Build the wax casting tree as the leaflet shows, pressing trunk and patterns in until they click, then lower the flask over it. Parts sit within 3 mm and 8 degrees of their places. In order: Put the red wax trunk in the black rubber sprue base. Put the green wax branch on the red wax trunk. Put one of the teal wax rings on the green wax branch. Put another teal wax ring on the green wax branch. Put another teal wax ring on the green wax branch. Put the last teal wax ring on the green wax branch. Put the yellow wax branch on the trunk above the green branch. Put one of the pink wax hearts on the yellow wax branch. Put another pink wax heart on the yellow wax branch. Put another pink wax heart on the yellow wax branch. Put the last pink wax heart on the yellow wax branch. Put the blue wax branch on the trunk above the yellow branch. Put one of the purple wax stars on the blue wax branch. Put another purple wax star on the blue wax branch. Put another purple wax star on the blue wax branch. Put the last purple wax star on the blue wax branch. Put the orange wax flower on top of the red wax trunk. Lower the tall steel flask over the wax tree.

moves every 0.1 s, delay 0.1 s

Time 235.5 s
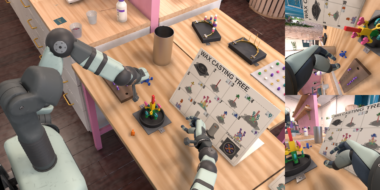C550 R553755430441552561552467579016t513519604i513559605m506537562r491534555e542724317 L502730467472587541419501441006t513474605i513448606m505464563r492466555e442647427

L474516543504500502500
L474516543504500502500
L474516543503500502500
L473516543503500502500
L473516542504500502500
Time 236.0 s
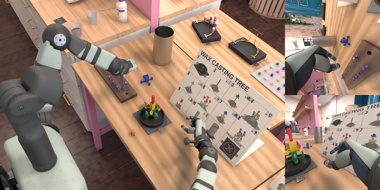C550 R553755430441552561552467579016t513519604i513559605m506537562r491534555e542724317 L488739491468583545419501441006t513474605i513448606m505464563r492466555e435652440

L474515542504500502500e488518523
L474515542503500502500e487519522
L473514543503500502500e488518520
L473512542504500502500e489518518
L473512542504500502500e490519517
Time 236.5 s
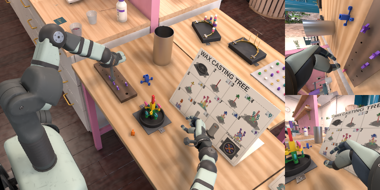C550 R553755430441552561552467579016t513519604i513559605m506537562r491534555e542724317 L475747515465579550419502441006t513474605i513448606m505464563r492466555e428660451

L473510541504500502500e491519515
L475509537503500502500e493518514
L483511524502500501500
L491512511
L497507503
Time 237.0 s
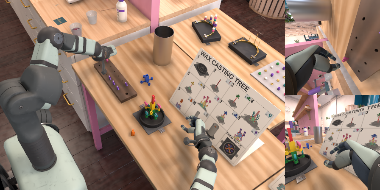C550 R553755431441552561552467579016t513519604i513559605m506537562r491534555e542724317 L462754536462575554420502441006t513474605i513448606m505464563r492466555e422669459

hold
hold
hold
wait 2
L500499498
L501499497
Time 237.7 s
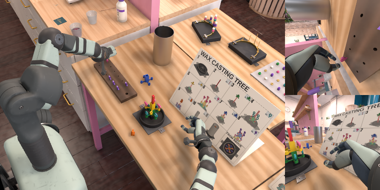C550 R553755430441552561552467579016t513519604i513559605m506537562r491534555e542724317 L461756536462575555419502441006t513474605i513448606m505464563r492466555e423671460

hold
hold
hold
L500505498500500501500
L501512498501500502500
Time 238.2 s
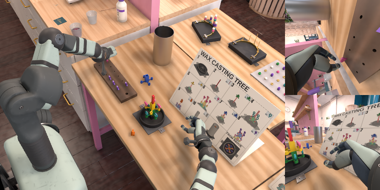C550 R553755430441552561552467579016t513519604i513559605m506537562r491534555e542724317 L462756536462575555419502441006t513474605i513448606m505464563r492466555e423671460

L501514498
L500512499
L499507499
hold
hold
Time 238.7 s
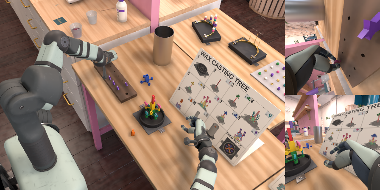C550 R553755431441552561552467579016t513519604i513559605m506537562r491534555e542724317 L462762536460574555419501441006t513474605i513448606m505464563r492466555e426674461

Lt500497500i500504500
Lt500494500i501507500
Lt500494500i501507500
Lt500494500i501507499
L499497498t500494500
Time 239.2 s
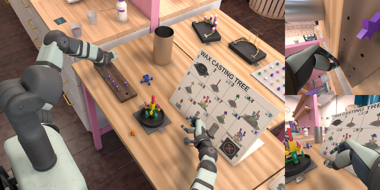C550 R553755430441552561552467579016t513519604i513559605m506537562r491534555e542724317 L462762536461574555419501441000t513469605i514453606m505464563r492466555e426675461

L499491498t500496498i501506498
L501485496t501492497i502510497m500500498r500500498
L506480484m500500497
L512479471t501491497i501510497r500500497
L517480461m500500497
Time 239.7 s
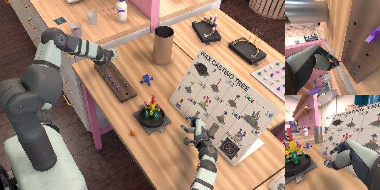C550 R553755431441552561552467579016t513519604i513559605m506537562r491534555e542724317 L463757533461574555419501441000t513469605i515456606m505464561r492466554e425670459

L520482456r500500498e511482485
L521484454
L521486454m500500497r500500498
L521489454
L522492453499500500500
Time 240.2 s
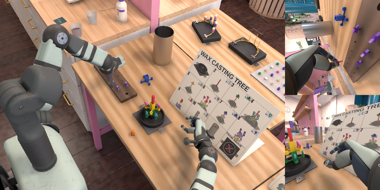C550 R553755430441552561552467579016t513519604i513559605m506537562r491534555e542724317 L473748511461573555419501441000t512469605i514456606m505463557r492466551e431660450

L522494452i501508497m500499498r500499498
L522495452500500500500
L522497453
L523497453
L523496453500501500500e526500473
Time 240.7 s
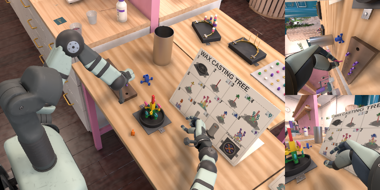C550 R553755430441552561552467579016t513519604i513559605m506537562r491534555e542724317 L485746485461574555419501441000t512468605i514456606m505462554r492465549e446655437

L522496453
L522497454
L522497453
L522497453
L523496454
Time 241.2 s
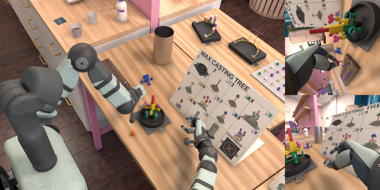C550 R553755430441552561552467579016t513519604i513559605m506537562r491534555e542724317 L499744457461574556419501442000t512468605i514455606m505462554r492465548e459655420

L523496456
L523496462
L527494479
L529493496
L522498505
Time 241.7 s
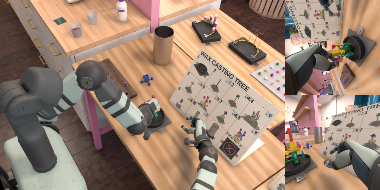C550 R553755430441552561552466579016t513519604i513559605m506537562r491534555e542724317 L513741439461574555419501442000t512468605i514455606m505462554r492465548e467657404

L512504505
L504504502
hold
hold
hold
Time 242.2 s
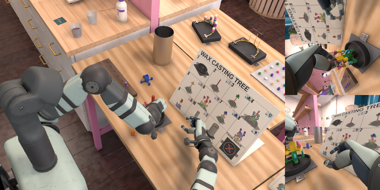C550 R553755430441552561552467579016t513519604i513559605m506537562r491534555e542724317 L518742441461574555419501442000t512468605i514455606m505462554r492465548e470661403

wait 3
L498500501
L497500502
Lt502491497r499499500
hold
hold
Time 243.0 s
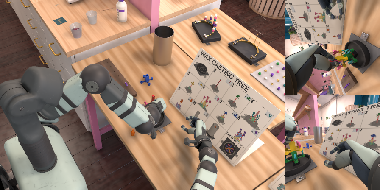C550 R553755430441552561552467579016t513519604i513559605m506537562r491534555e542724317 L518743441461574555419501442000t513468605i514455606m505462554r492465548e470661403

L498500500501501498500
L498500500502501496500e502503504
L498501500504500494500e504505505
L498502500505500493500
L498504499504501495500e505507502
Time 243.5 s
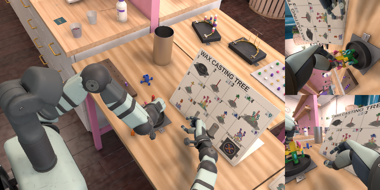C550 R553755430441552561552467579016t513519604i513559605m506537562r491534555e542724317 L518743441465574557418506442000t513468605i514455606m505462554r491464548e470661404

L498505499e505508505
L498506500e505507504
L498506500e504506502
L498504500
hold
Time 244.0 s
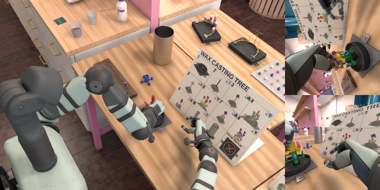C550 R553755430441552561552467579016t513519604i513559605m506537562r491534555e542724317 L518746441469573561419513443000t513468605i514455606m505462554r491464548e472664405

hold
hold
hold
L499500500
L500500499t502493498i501507498
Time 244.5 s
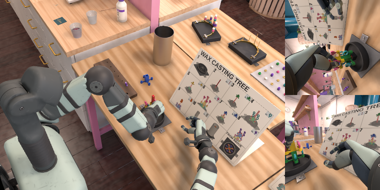C550 R553755430441552561552467579016t513519604i513559605m506537562r491534555e542724317 L518746441469573561419513443000t513468605i514455606m505462554r491464548e472664405

Lt500498499i500502499
L499499500500500499500t500501500i500500499
Li500499500
Lt501500500
Li499497500
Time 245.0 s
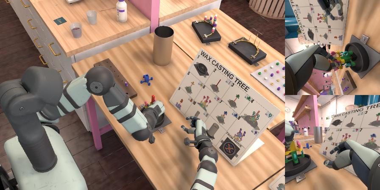C550 R553755430441552561552467579016t513519604i513559605m506537562r491534555e542724317 L518746441470573561419513443000t512471605i514456606m505462554r491464548e472665405

Lt500502499i499494500
Lt500506499i498486500m500501502r500501502
Lt500506499i499487497m500500505r500501504
Lt500503500i500494498m500499504r501501505
Lt500499501i500500499m500499503r501501504
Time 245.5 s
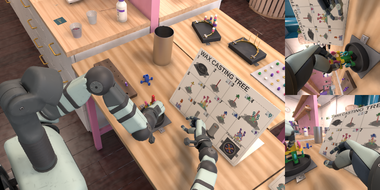C550 R553755430441552561552467579016t513519604i513559605m506537562r491534555e542724317 L518746441470573561419513443008t513475604i513447606m505463556r491465550e472665405

Li500502501m500500502r500501503
Lt500498500m500500502
Li500502501r500500501
Li500501500m500500502
L498496500
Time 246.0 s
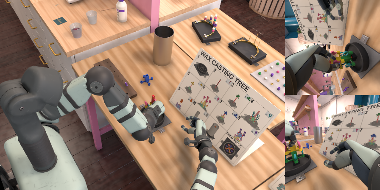C550 R553755430441552561552467579016t513519604i513559605m506537562r491534555e542724317 L518746441470573561419513443007t513474605i513446605m505462560r491467555e472665405

L498492500
L498489500m500501501
L498490500t500503500i500498500
L498493501497500499500t500506500i500494500
L497496501494501497500
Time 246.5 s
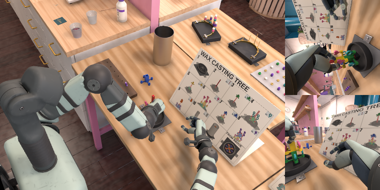C550 R553755430441552561552467579016t513519604i513559605m506537562r491534555e542724317 L518742441470573561419514443007t513474604i513447605m505463562r492466555e470662405

L495498501490501495500
L494498501487502494500
L494497501485502493500
L493497500484502493500
L493497500484502492500
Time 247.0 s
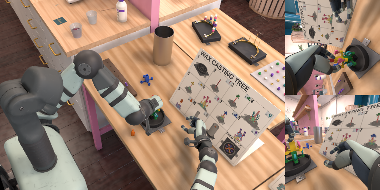C550 R553755430441552561552467579016t513519604i513559605m506537562r491534555e542724317 L516742441478586546418509443015t513480604i513441605m505463562r492466555e462656416

L494497500484502492500
L494497501483502492500
L494498501484502492500
L494498501485502492500
L494498500486502493500
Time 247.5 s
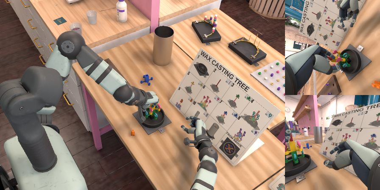C550 R553755430441552561552467579016t513519604i513559605m506537562r491534555e542724317 L514741440493598519417504445015t513480604i513441605m505463562r492466555e446653434

L495498500489502495500
L497499500493501497500
L498499500496500498500
hold
hold
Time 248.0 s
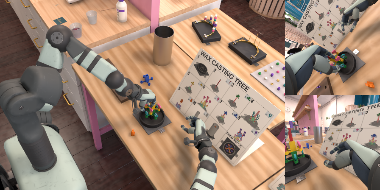C550 R553755430441552561552467579016t513519604i513559605m506537562r491534555e542724317 L513740440501600501416502446015t513480604i513441605m505463562r492466555e436656444

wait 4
L500500499
hold
hold
L499499499
hold
hold
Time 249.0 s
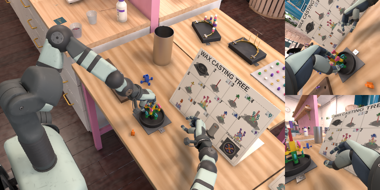C550 R553755430441552561552467579016t513519604i513559605m506537562r491534555e542724317 L513740440502600501416502446015t513480604i513441605m505463562r492466555e436656444

L499501499499501500500
L499503498
L499504499500500500500
L499505499e505506503
L498509498
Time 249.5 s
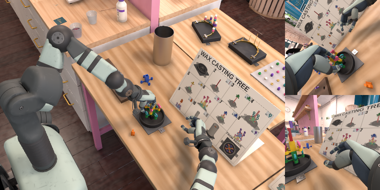C550 R553755430441552561552467579016t513519604i513559605m506537562r491534555e542724317 L513742439501600501415502447015t513480604i513441605m505463562r492466555e437657445

L498512498
L497514499
L497514500i500498501
L497514500
L497512500i500497502
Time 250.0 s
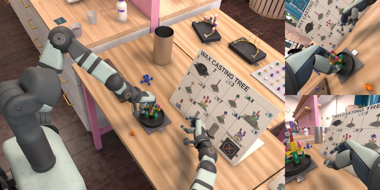C550 R552755430441552561552466579016t513519604i513559605m506537562r491534555e542724317 L514743439504600502416505447014t513480604i513444604m505464562r492466555e438658446

L496507500i500496502
L496500500
L497495500i500496502
L498491500i500497501
L498491500
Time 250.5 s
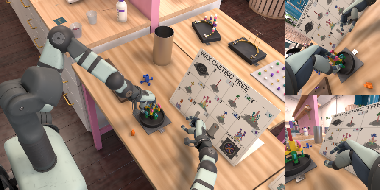C550 R553755430440552561552467579016t513519604i513559605m506537562r491534555e542725317 L513742439502600501415502447016t513480604i513440606m505464562r492466555e437657445

L498495499i500502499
hold
hold
hold
hold
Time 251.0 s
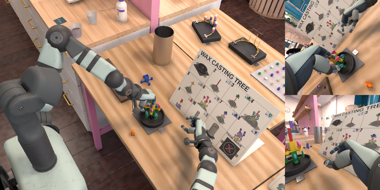C550 R553755430441552561552467579016t513519604i513559605m506537562r491534555e542724317 L513740439501600501415501447015t513480604i513441605m505464562r492466555e436656445

hold
L500499499502500501500t500497500i500503500
L501500500505499503500t500495500i500505500
L502500499509499506500i500505500
L503501499512498508500t500499500i500502500
L504501499513498509500t501494498i501506498m500500498r500500499
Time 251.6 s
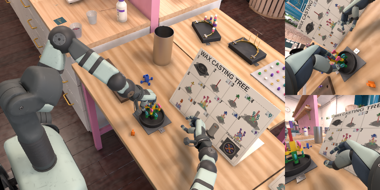C550 R553755430441552561552467579016t513519604i513559605m506537562r491534555e542724317 L513740440497600508416501446009t513476604i513445605m505464562r492466555e440655440

L504502500514498510500t500498500i500502500m500500501r500500501
L504502501515498511500t500498499i500503499m500499500r500499500
L504502500515497510500t500496499i500505499m500500498r500500498
L505502500514498510500t500502500i500499500m500500501r500500501
L505502500514498510500t500499500i500501500m500501500r500500501
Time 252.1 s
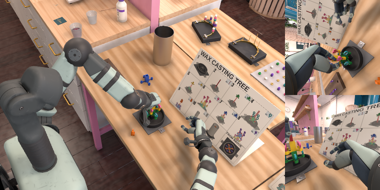C550 R553755430441552561552467579016t513519604i513559605m506537562r491534555e542724317 L515741440478592532418501442003t513472603i513450604m505463561r492466554e456654423

L504503501514498510500t500497499i500503499m500500498r500499498
L503503500514498509500t500496499m500500497r500500497
L501505500511499507500t499503501i499496501m500500501r500500501
L500507500507499505500i499494502m500500502
L499510501
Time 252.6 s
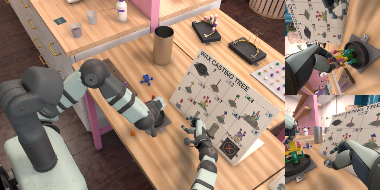C550 R553755430441552561552467579016t513519604i513559605m506537562r491534555e542724317 L518742441463578551420501440000t513469603i514453603m505464559r492466553e469661407

L499510501m500500501
L499507500501500500500e505508503
hold
hold
Lt500499500i500502500
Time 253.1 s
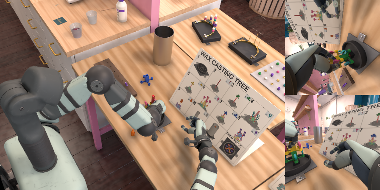C550 R553755430441552561552467579016t513519604i513559605m506537562r491534555e542724317 L518747441460574554421502439006t512474604i513448605m505464562r492466555e472665406

Lt500496500i500505500
Li501506500
Lt501496500i501506500
Lt500497500i501506499
Lt500497500
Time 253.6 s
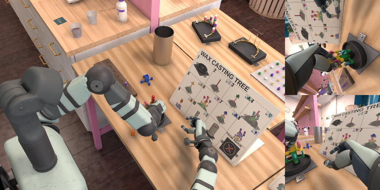C550 R553755430441552561552467579016t513519604i513559605m506537562r491534555e542724317 L518747441460574554421502439000t512470604i514453606m505464562r492466555e472665406

Lt500499499
Lt501494498i501507498m500500498r500500498
Lt501493498m500500497
L498498500r500500497
L498496500m500500497
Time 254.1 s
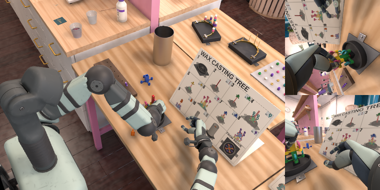C550 R553755430441552561552467579016t513519604i513559605m506537562r491534555e542724317 L518746441460574554421502439000t513469604i514456606m505464560r492466554e472665406

Li501507497r500500498
Lm500500497r500500498
hold
Lm500500498r500500498
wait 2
L498501501i501507498m500499499r500499499
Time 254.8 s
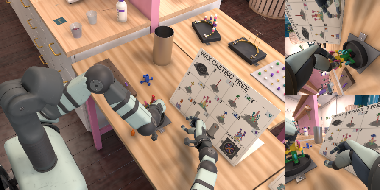C550 R553755430441552561552467579016t513519604i513559605m506537562r491534555e542724317 L518746441460574554421502439000t513469604i514455605m506464555r492466549e472664406

L498504501t501495498i501505498
Lt500498499i500502499m500501500r499500500
L499501500t500501500i500499500m500501501r500501501
hold
Lt500501500i500499500
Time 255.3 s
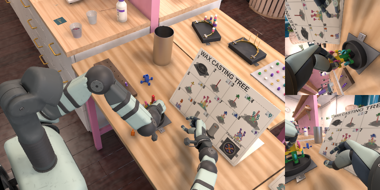C550 R553755430441552561552467579016t513519604i513559605m506537562r491534555e542724317 L518747441460574554421502439000t512471604i514454605m506464556r492466550e472665406

Li500499500
Lt500503500i499497500
Lt500503500i499496500
Li499495500m500500502r500500501
Lm500500504r500500503
Lt501500500m500500504r500500504
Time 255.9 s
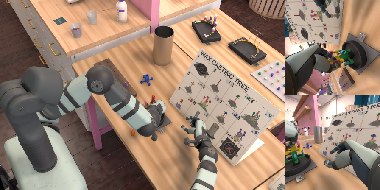C550 R553755430441552561552467579016t513519604i513559605m506537562r491534555e542724317 L518747441460574554421502439004t512474604i513451605m506464556r492466550e472665406

Lm500500504r500500504
Li500499500m500500502
Lm500500502
Lr500500501
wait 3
L498500501
hold
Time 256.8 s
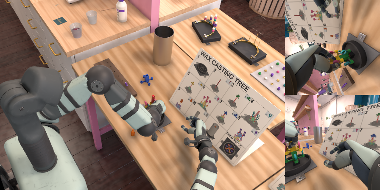C550 R553755430441552561552467579016t513519604i513559605m506537562r491534555e542724317 L518747441460574554421502439005t513474604i513448605m506464562r492466555e472665406

hold
hold
L498491500t500504500i500496500
L495482499499500499500t500507500i500493500
L484471497494501496500t500509500i500491500e474470508
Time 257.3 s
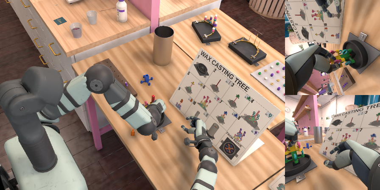C550 R553755430441552561552467579016t513519604i513559605m506537562r491534555e542724317 L518745442460574554421502439008t513476604i513446605m506464562r492466555e472664406

L473465496489502493500t500506500e456458515
L469465499485502491500e446460526
L472471505484503491500e445471537
L481482519484503490500e450487546
L490492532485503490500e456501551
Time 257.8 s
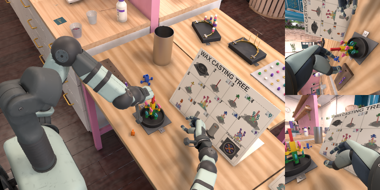C550 R553755430441552561552466579016t513519604i513559605m506537562r491534555e542724317 L505729442474589537418500443019t513483604i513438605m506464562r492466555e449646417

L498501543485503491500e462514554
L503506549484502491500
L504509552484502491500
L503509553485503490500
L503508552485503490500
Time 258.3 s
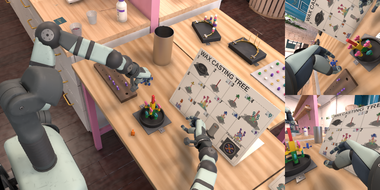C550 R553755430441552561552467579016t513519604i513559605m506537562r491534555e542724317 L507731466491599510415497448020t513483604i513438605m506464562r492466555e428653444

L504508552485502490500
L505509552485502490500
L505510552485503490500
L503511551485503490500
L501513550486502490500
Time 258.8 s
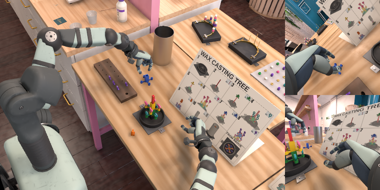C550 R553755430441552561552467579016t513519604i513559605m506537562r491534555e542724317 L510736493509598481412499453020t513483604i513438605m506464562r492466555e421670460

L498515546487502490500
L496516540487502491500
L496519527491501494500
L498521512495500496500
L501519500498500498500
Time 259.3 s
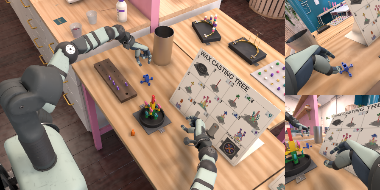C550 R553755431441552561552467579016t513519604i513559605m506537562r491534555e542724317 L510746513520589460410501457020t513483604i513438605m506464562r492466555e431692466

L501516495
L501509495
hold
L500499498
hold
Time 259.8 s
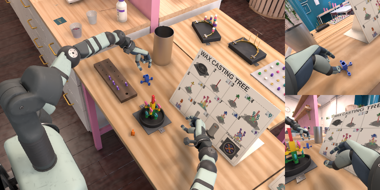C550 R553755430441552561552467579016t513519604i513559605m506537562r491534555e542724317 L511752513521588459410502457020t513483604i513438605m506464562r492466555e432697467

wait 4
L499498496
hold
hold
L500499497
hold
